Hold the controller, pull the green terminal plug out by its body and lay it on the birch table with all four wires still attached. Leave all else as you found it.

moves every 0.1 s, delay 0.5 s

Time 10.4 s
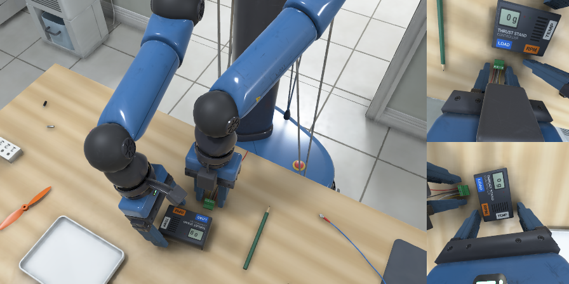C554 R476678330531594489466500406081e481615412 L496680343495599486406500534036e551593405

R493478502 L503479507495500501500
R496488501 L502487504497500501500
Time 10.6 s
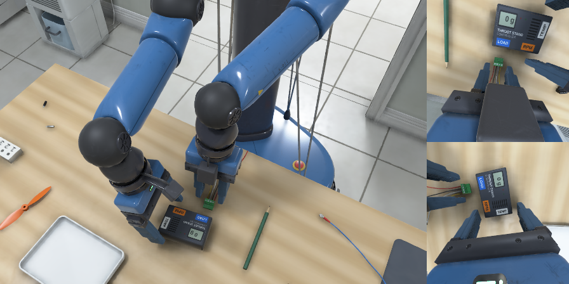C554 R474672331531594489466500406081e481615413 L496674344493598481406500534036e557600412

R498496501
R500499501
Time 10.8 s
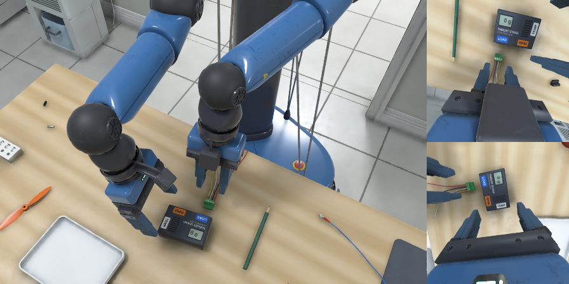C554 R472667331531594489466500406081e481615413 L496668346491597477406500534036e559602414

hold
hold
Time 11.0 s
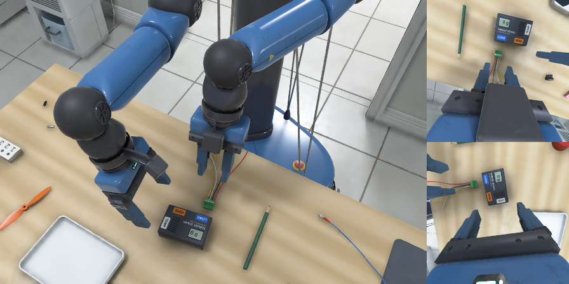C554 R470660332531594489466500406081e480615413 L497661348490595472406500534036e562606419

R500500500
hold
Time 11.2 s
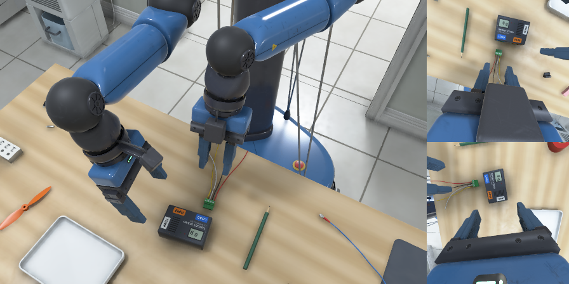C554 R469657333531594489466500406081e480615412 L498658349489595469406500534036e563607421

hold
hold
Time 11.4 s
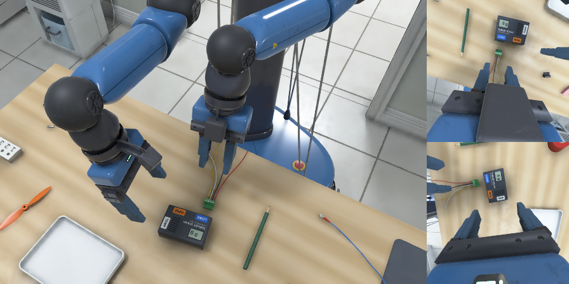C554 R469657333531594489466500406081e480615412 L498658349489595469406500534036e563607421

hold
hold
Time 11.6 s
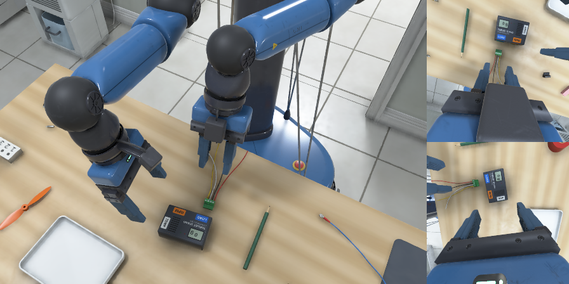C554 R469657333531594489466500406081e480615412 L498658349489595469406500534036e563607421

hold
hold
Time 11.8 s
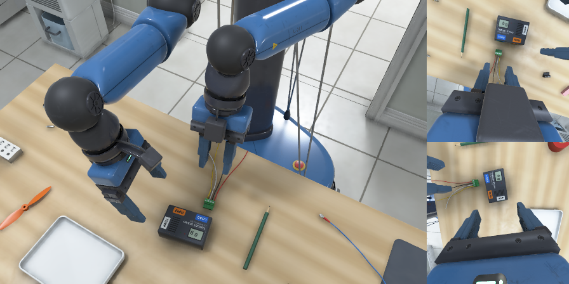C554 R469657333531594489466500406081e480615412 L498658349489595469406500534036e563607421

hold
hold
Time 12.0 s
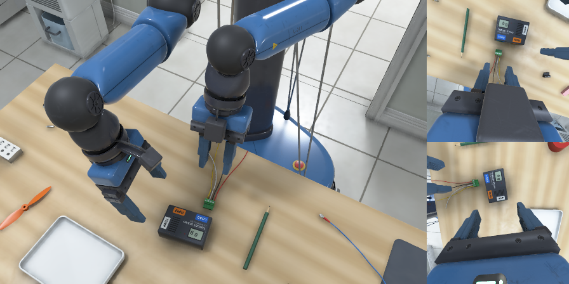C554 R469657333531594489466500406081e479615412 L498658349489595469406500534036e563607421

done
